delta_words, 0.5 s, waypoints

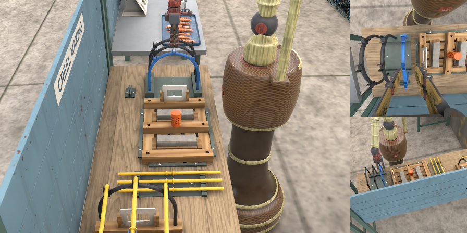R 3 970 1902, 0 100 -1, 4 -1 -100, 40. Base. Camera 1324, 1 61 79, 100 -1 0

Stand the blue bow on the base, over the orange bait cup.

R left 1 down 11 away 20 tipaway 1 B500500500
